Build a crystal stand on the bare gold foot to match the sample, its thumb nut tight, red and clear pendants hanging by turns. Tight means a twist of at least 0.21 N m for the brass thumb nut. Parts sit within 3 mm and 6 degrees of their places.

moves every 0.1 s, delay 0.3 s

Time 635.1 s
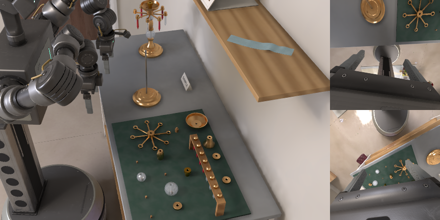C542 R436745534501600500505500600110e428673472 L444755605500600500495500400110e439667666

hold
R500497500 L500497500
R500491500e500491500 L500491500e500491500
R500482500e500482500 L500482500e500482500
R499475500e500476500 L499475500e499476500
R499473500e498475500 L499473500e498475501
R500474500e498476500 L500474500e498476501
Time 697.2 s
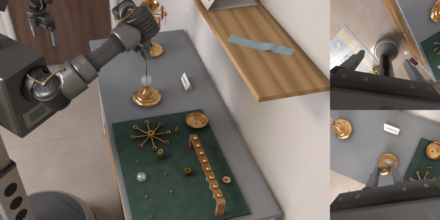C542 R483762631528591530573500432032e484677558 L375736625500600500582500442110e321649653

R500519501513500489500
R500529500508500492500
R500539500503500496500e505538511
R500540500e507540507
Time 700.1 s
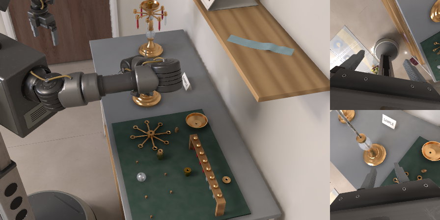C542 R484786594527578556591500458049e504701518 L376736625500600500582500442110e321649653

R519513443504489499500
R517513442502488499500
R515512441498487500497
R513513440493486501500
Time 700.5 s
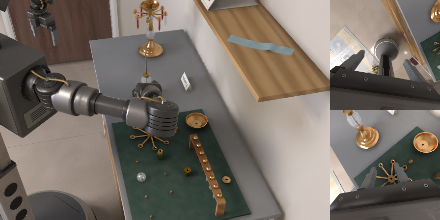C542 R491792571514579559597500476049e499712478 L376736625500600500582500442110e321649653

R512513440491486501500
R512514443491488500500
R511513447493491500500
R508511457495494500500
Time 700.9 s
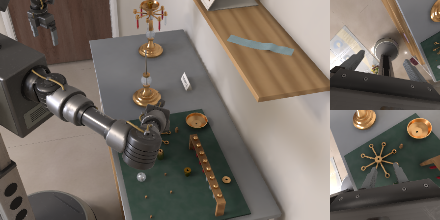C542 R496797546504582558600500494046e485717451 L376736625500600500582500442110e321649653

R505509468497497500500
R503505484
hold
R500500500
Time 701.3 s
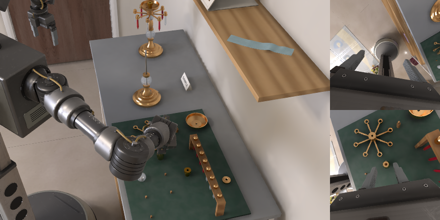C542 R500801527497586551600500505046e476717441 L376736625500600500582500442110e321649653

hold
hold
R500508504e506504506
R500515509e510503510
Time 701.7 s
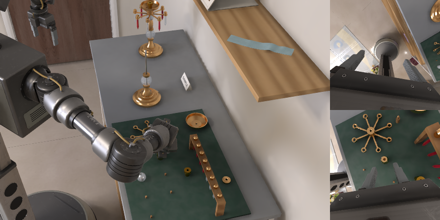C542 R500802524497586550600500506046e474717439 L376736625500600500582500442110e321649653

R500518511e512504513
R499516509
R499514509
R498514507
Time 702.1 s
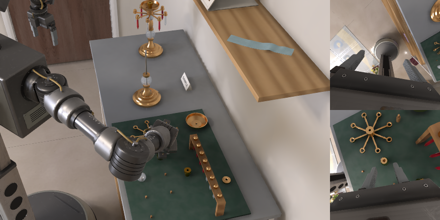C542 R500806526497586550600500506046e476718441 L376736625500600500582500442110e321649653

R499513507e513496514
R500513507e513495515
R499513508e512497515
R500512508
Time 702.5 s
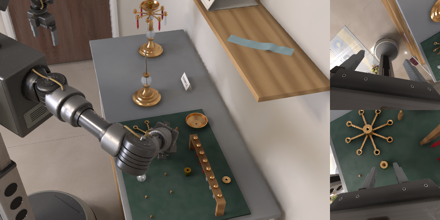C542 R500812530497586550600500506046e480718446 L376736625500600500582500442110e321649653

R499508504
hold
hold
R499499500500500500460
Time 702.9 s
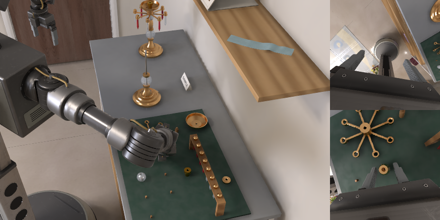C542 R500818533497586550600500506046e485717452 L376736625500600500582500442110e321649653

R500499500499500500460
R500500500500500500460
R500500501500500500471
hold
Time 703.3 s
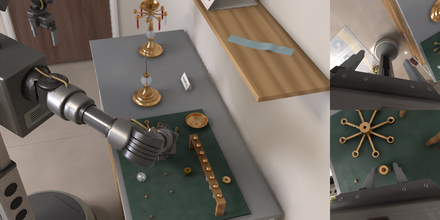C542 R499818533497586550600500506036e486717452 L376736625500600500582500442110e321649653

hold
R500500500
hold
hold
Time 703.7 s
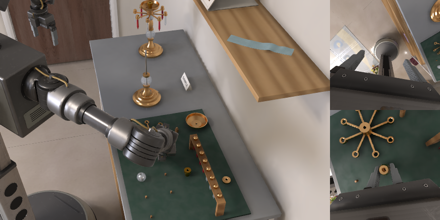C542 R499818533497587550600500506028e486717453 L376736625500600500582500442110e321649653

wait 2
R500489500
R500478502
R499471510500501500500
R498472520500503500500
R498474536500504500500
R497476549500506500500
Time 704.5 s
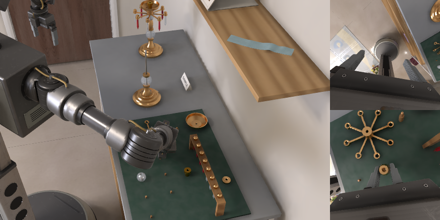C542 R499811534497587550600500505028e484716450 L376736625500600500582500442110e321649653

R497479557500507500500
R496480559500508500500
R495477560500509500500
R494473557500509499500
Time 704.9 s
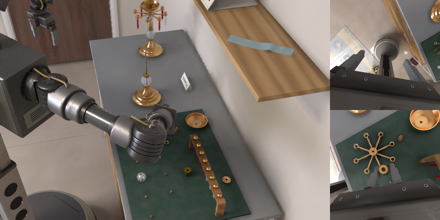C542 R499801551501587550600500497028e491715460 L376736625500600500582500442110e321649653

R493467553500510499500
R492462549500510500500e514480554
R492458546500510500500
R491455543500509500500
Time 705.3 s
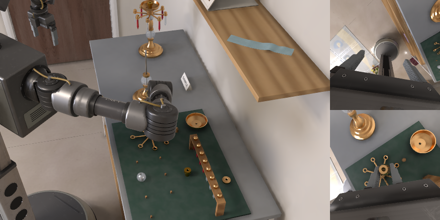C542 R497792572507586550599500487028e499714476 L376736625500600500582500442110e321649653

R490455541500507500500
R490453542500505500500
R489454542500504500500
R488454543e491465547
